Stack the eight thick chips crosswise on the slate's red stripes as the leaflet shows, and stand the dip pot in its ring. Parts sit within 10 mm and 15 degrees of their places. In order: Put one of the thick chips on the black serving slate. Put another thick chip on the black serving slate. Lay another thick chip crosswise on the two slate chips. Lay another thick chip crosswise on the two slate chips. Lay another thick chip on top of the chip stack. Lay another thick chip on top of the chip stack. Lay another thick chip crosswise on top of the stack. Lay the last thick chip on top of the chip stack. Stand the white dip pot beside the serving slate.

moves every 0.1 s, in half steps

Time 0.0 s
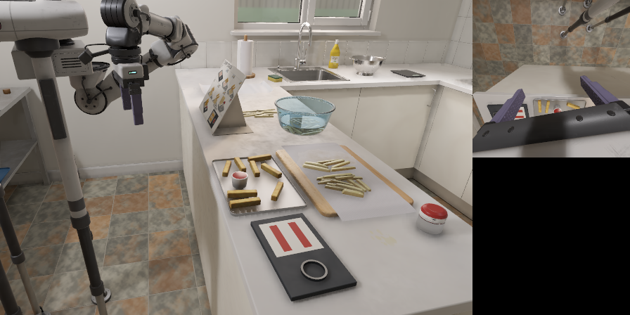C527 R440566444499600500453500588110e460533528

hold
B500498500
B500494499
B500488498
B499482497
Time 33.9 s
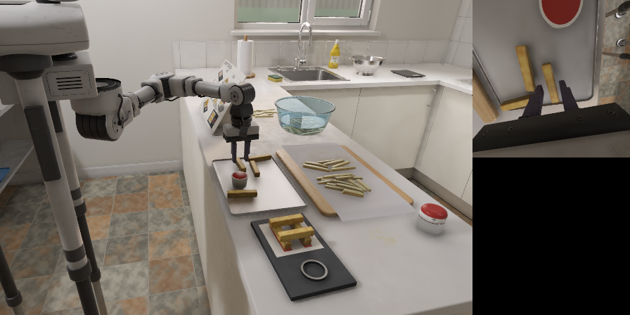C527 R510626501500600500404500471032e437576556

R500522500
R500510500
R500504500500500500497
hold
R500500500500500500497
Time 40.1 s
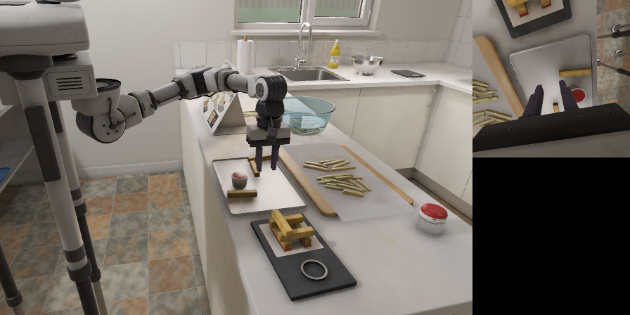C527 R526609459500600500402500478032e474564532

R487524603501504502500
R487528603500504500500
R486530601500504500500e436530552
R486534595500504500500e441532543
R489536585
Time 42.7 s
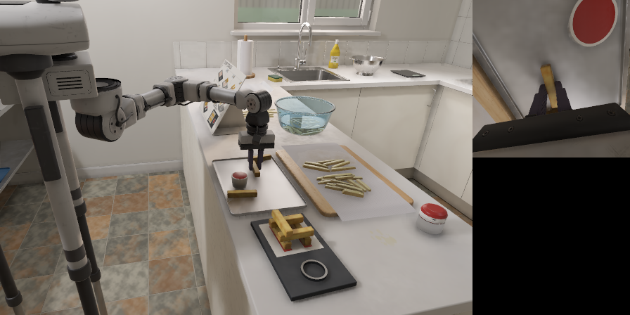C527 R522629495500600500401500484018e451578550

R499496498500500500497
R503482490
R506466476
R515454449500498500500
R523452423500496500500
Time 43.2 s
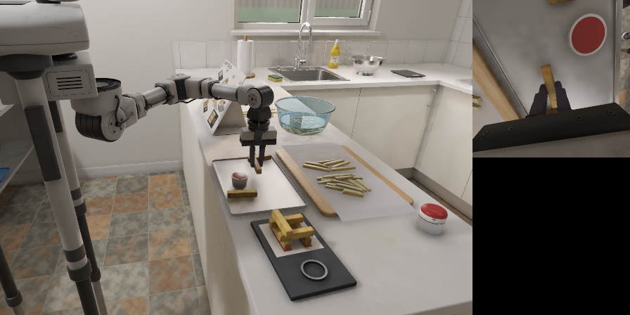C527 R523623490500600500401500484017e455574548

R527456405500496500500
R530462397500496500500
R531470393500496500500
R532474390500494500500e577486427
R532478390500494500500
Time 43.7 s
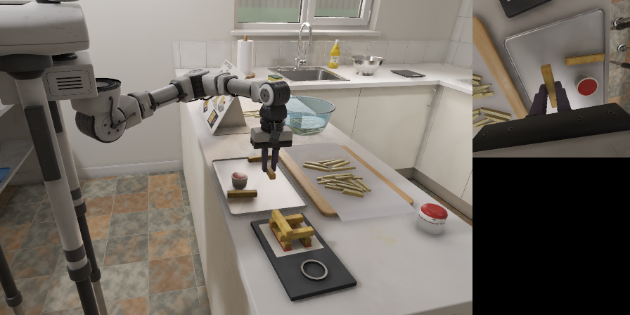C527 R531613463500600500402500479017e474568532

R532480390
R532482390499496498500
R532486390499496498500
R532490390499494498500
R532494390
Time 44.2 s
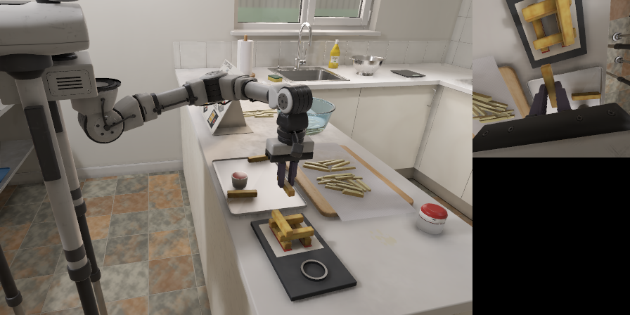C527 R539609434500600500403500475017e490564509

R531500393500496500500
R528506402500496500500
R522514426499496498500
R515518454
R508514480499498498500
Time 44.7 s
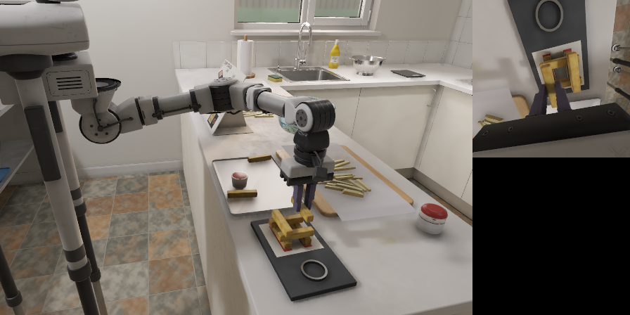C527 R544611413500600500404500472017e497564488

R502506493
hold
hold
R501516502
R498530501
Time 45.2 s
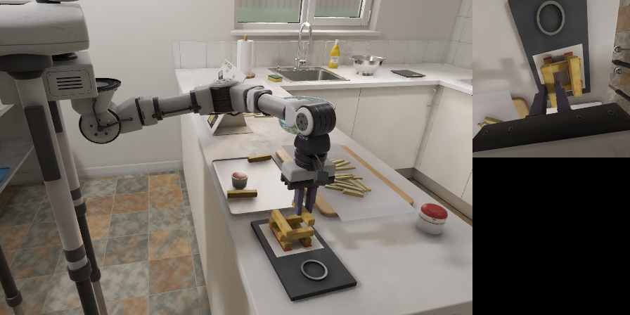C527 R545612411500600500404500472017e497565487

R498532501
R500520500500500500515
R500510500
R500504500
hold
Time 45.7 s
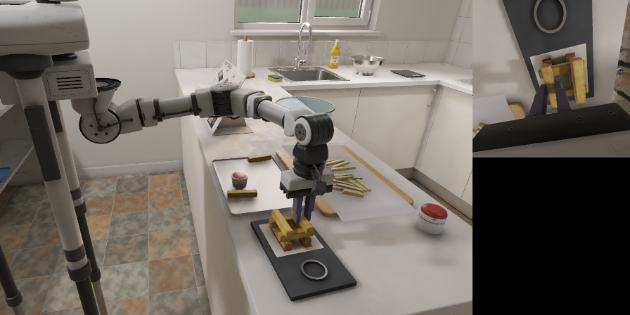C527 R545618411500600500404500472021e498567488

hold
hold
hold
hold
R499482503500498500500
R499466509500496500500
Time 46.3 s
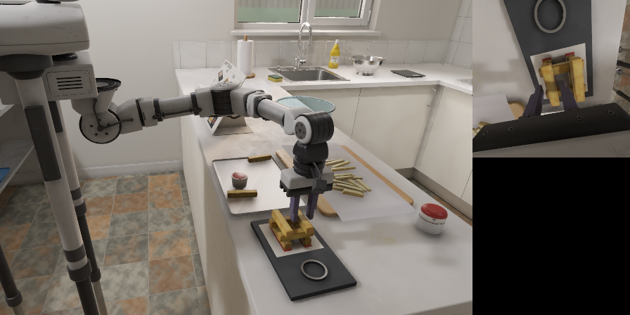C527 R545616411500600500404500471032e498567488

R496450529500486500500
R491446550500474500500
R488454571500466500500
R486468584500462500500
R485480591500460500500e470494575
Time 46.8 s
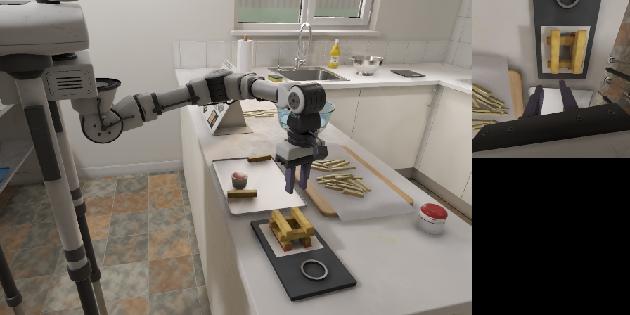C527 R542605428500600500415500447032e493560500

R485488593500460500500
R484494594501460502500
R484500594501460502500
R483504592500460500500
R484506594500460500500
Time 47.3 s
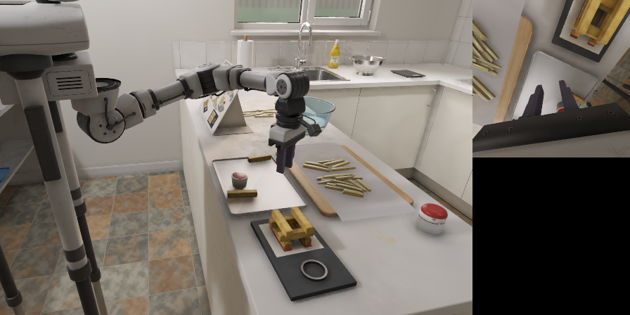C527 R538604452500600500440500420032e483560520

R484510594500462500500
R485512593500462500500
R485514591501460502500
R483516592501460502500
R483518592500462500500
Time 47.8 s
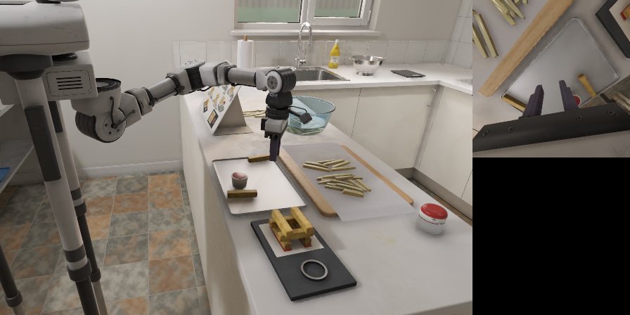C527 R534608476500600500472500404032e469560535

R483520592500462500500
R485522591500460500500
R484524589500460500500
R484526589500460500500e447520537
R483530587500460500500
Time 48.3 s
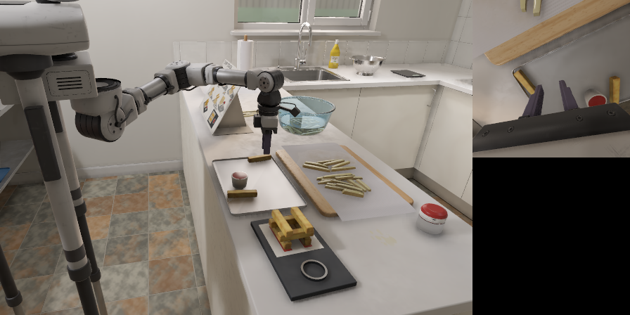C527 R530613497500600500504500400032e455563547

R486532582500462500500
R487534573500462500500
R490532555503468501500
R494528536503474501500
R499516515500486500500
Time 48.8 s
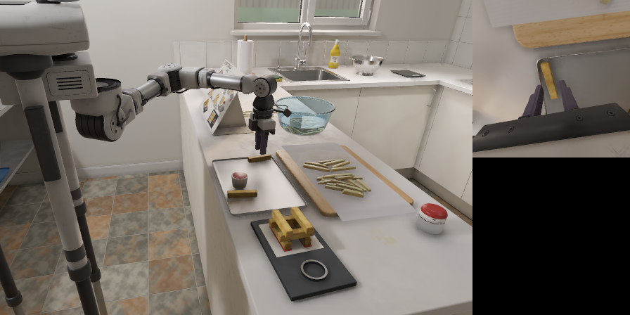C527 R528622514500600500536500407032e446567552

R500506504
hold
hold
R498518501500500500497
R498536501
R498538501
